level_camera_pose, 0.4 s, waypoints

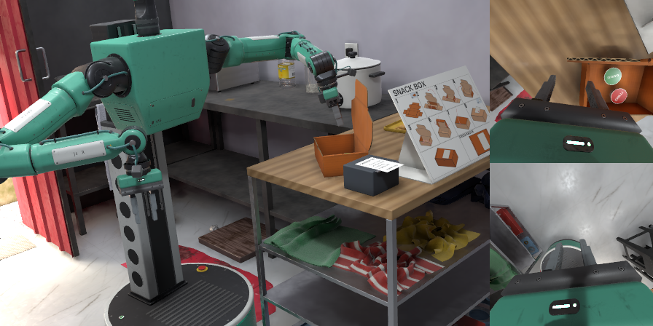R -320 587 1385, 3 99 -12, -93 -2 -36, 34. L 283 515 1931, 25 97 -4, -12 -1 -99, 62. Base. Camera 629, -3 32 95, 100 10 0
R420647596503599488407498464034 L571629733525597496488499401062 B500500500

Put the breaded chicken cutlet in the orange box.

L583629753530595494484499401062
